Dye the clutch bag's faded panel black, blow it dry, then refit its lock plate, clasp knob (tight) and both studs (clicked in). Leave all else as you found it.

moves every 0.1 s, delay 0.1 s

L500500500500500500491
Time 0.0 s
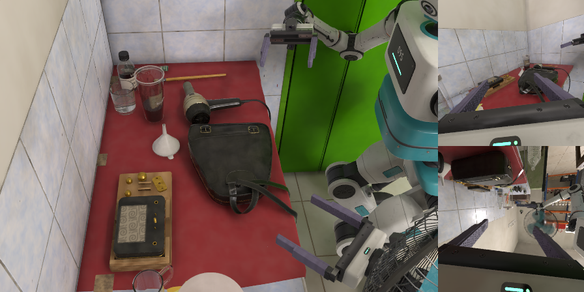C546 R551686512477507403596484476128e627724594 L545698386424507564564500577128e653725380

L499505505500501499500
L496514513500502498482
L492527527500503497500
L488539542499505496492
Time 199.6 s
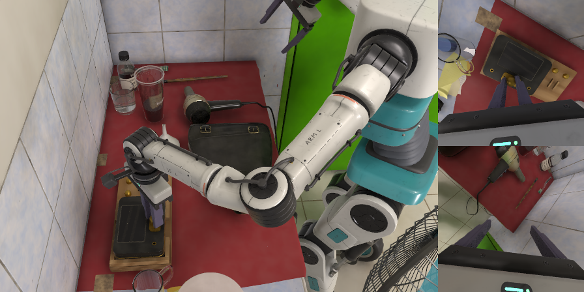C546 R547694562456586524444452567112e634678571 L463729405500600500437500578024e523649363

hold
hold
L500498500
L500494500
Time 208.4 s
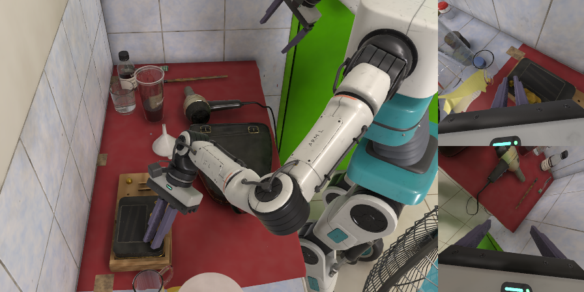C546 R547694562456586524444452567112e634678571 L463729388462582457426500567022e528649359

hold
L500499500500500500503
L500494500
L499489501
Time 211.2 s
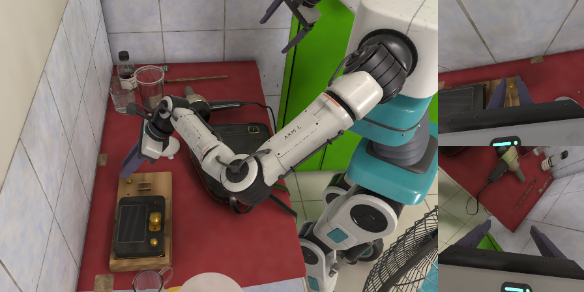C546 R547694562456586524444452567112e634678571 L437731447443582497495500600027e516666386

L500519500
L500517500
L499512500
L500508500
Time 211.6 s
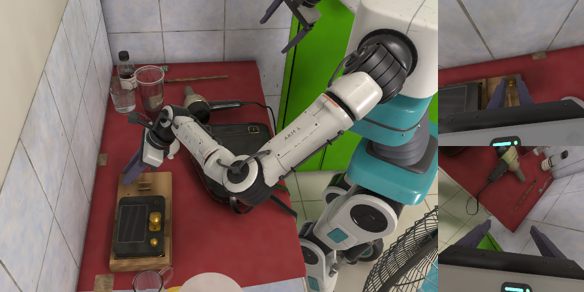C546 R547694562456586524444452567112e634678571 L437738446443582497495500600027e517668388

hold
L500501500
L500501500500500500473
hold
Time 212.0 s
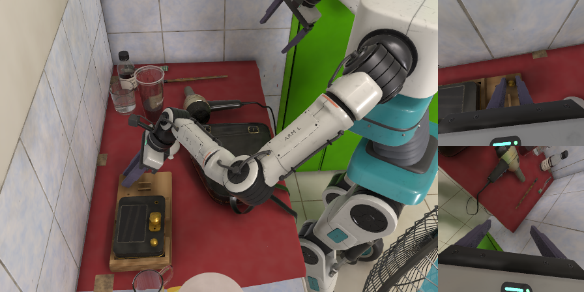C546 R547694562456586524444452567112e634678571 L437740446443582497495500600027e518669388

hold
hold
hold
hold
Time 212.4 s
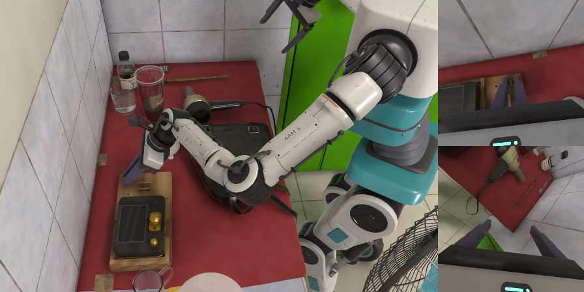C546 R547694562456586524444452567112e634678571 L437740447443582497495500600016e518669388

L500496500
L500492500
L500485500
L500479500
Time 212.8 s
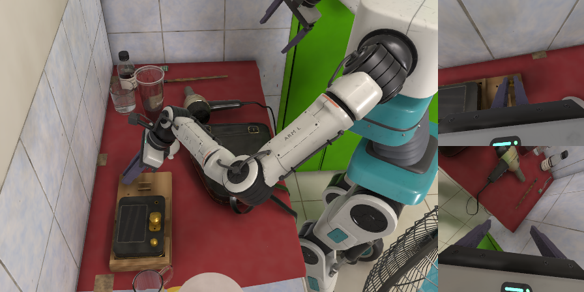C546 R547694562456586524444452567112e634678571 L437738446443582497495500600015e517668388

L501473498500499500500
L505471495500498500500
L514478488500496500500
L522487480500494500500
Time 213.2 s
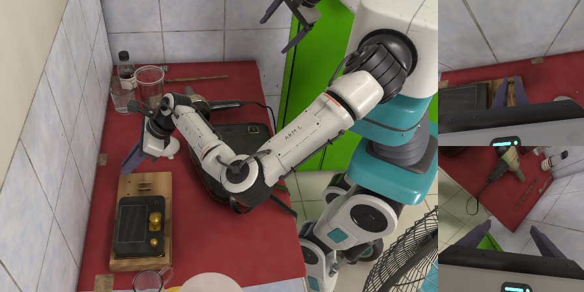C546 R547694562456586524444452567112e634678571 L439726445443582496493500600015e516665384

L529496474500492500500
L534502470500490500500
L536504468500490500500
L534503469500490499500e514492477
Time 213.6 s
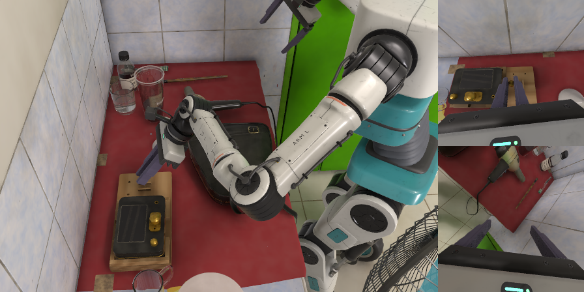C546 R547694562456586524444452567112e634678571 L453725433443582489480499598015e520661374

L529503474499492499500
L523503480499494500500
L513502489500496500500
L505500495
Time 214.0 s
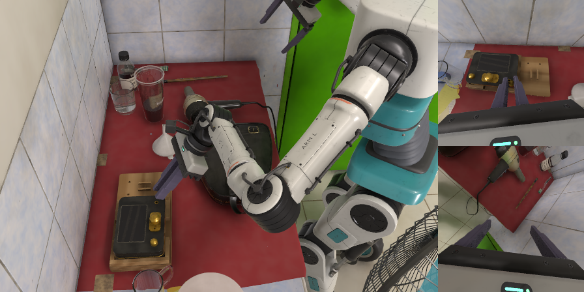C546 R547694562456586524444452567112e634678571 L464726423445582483470500595015e526657365

hold
hold
L500500500
hold
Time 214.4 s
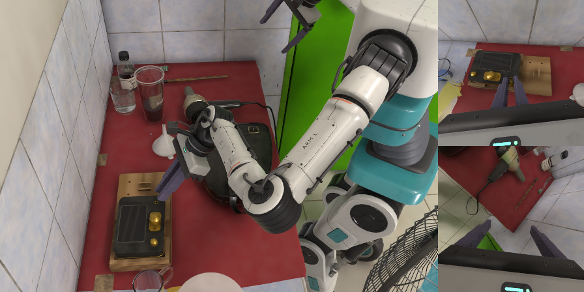C546 R547694562456586524444452567112e634678571 L465726422445582483469500595015e526656364

hold
hold
hold
L499501499
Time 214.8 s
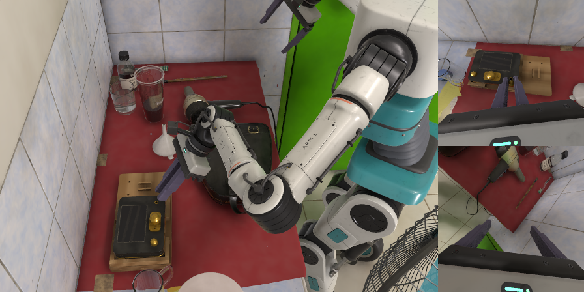C546 R547694562456586524444452567112e634678571 L465726422445582483469500595015e526656364

L497501499
L496501498
L495501499
L495501498
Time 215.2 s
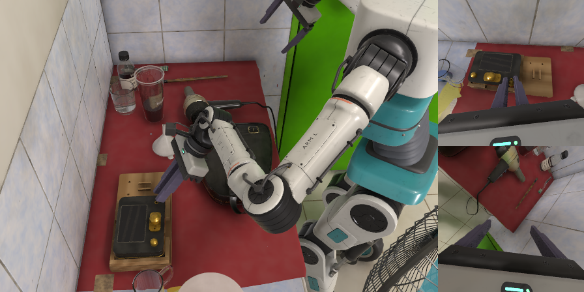C546 R547694562456586524444452567112e634678571 L464726421445582482469500595015e526656364

L495501498
L495501498
L495501498
L496502499
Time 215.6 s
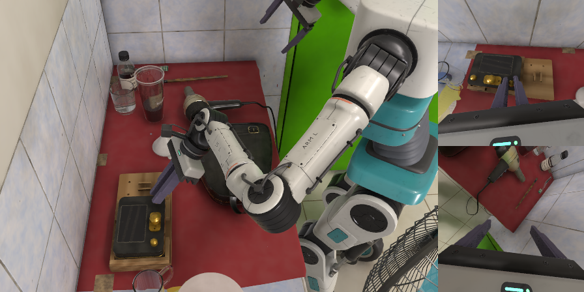C546 R547694562456586524444452567112e634678571 L461727421445582483469500595015e526656364

L497503499
L498504499
L499505500
L500505500
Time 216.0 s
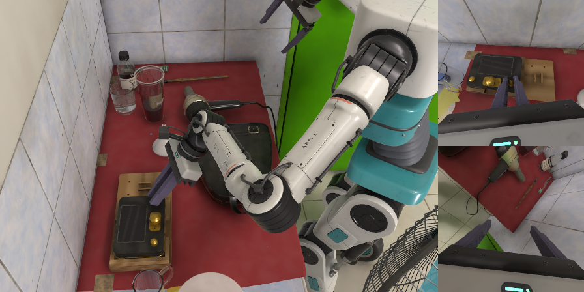C546 R547694562456586524444452567112e634678571 L460728420445582483469500595015e526656364

L501505500
L501504500
L500502500
hold
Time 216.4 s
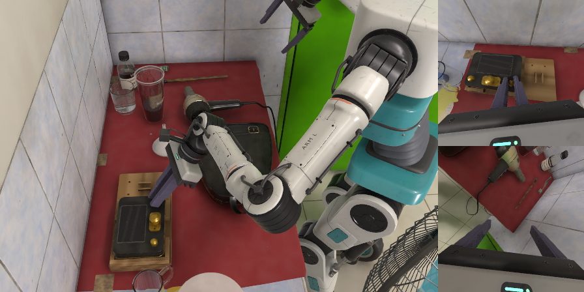C546 R547694562456586524444452567112e634678571 L460730420445582483469500595015e526657365

hold
hold
L500500500
hold
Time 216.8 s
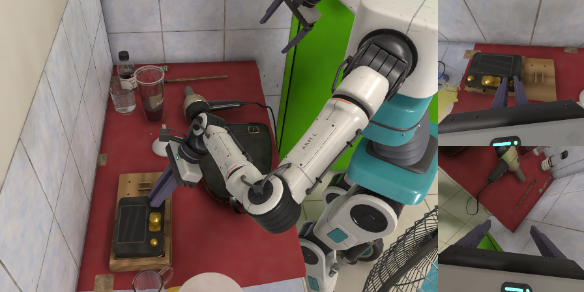C546 R547694562456586524444452567112e634678571 L460730420445582483469500595015e526657365

hold
hold
L500500500500500500510
L500500500500500500508
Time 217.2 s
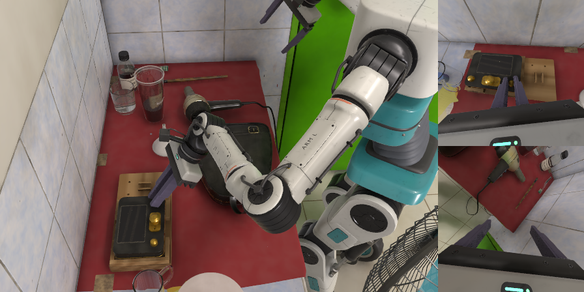C546 R547694562456586524444452567112e634678571 L460730420445582483469500595015e526657365

hold
hold
hold
hold
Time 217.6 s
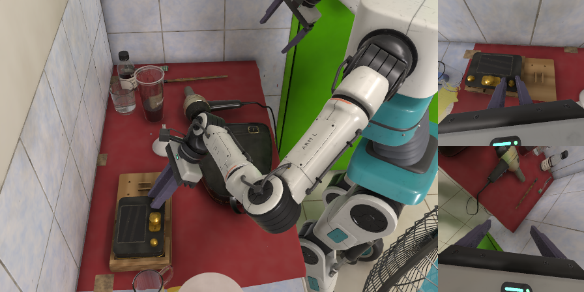C546 R547694562456586524444452567112e634678571 L460730420445582483469500595023e526657365

L500498500
L500494500
L500490500500501498495
L501489501501504494500
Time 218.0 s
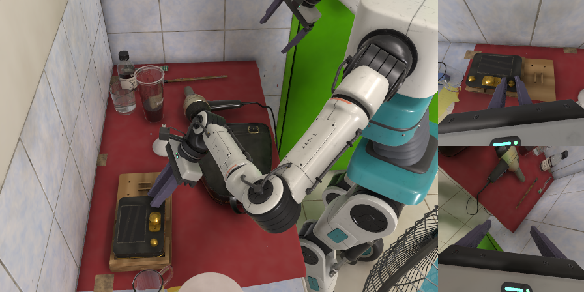C546 R547694562456586524444452567112e634678571 L460728420446582483469500595018e526657364

L501491501502506491493
L502496500502508488500
L502500500502510487496
L502501501503510486500
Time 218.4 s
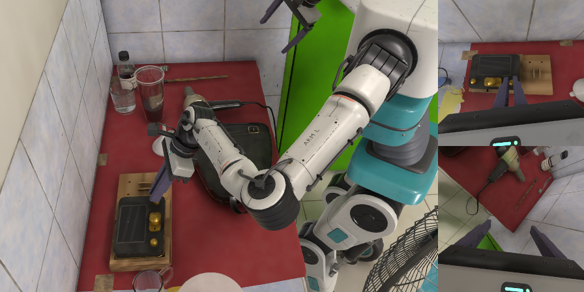C546 R547694562456586524444452567112e634678571 L461725420457590490479501598005e525651362

L502501502503509487495
L502503502503508489500
L502505501502506492500
L501509500501503495500
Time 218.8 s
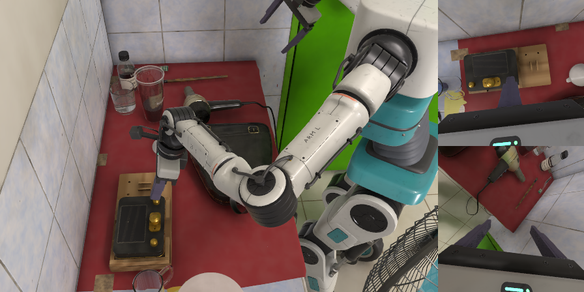C546 R547694562456586524444452567112e634678571 L462726421473596498493500600000e523648362

L501511500500501498500
L500510500
L501511500
L501514499
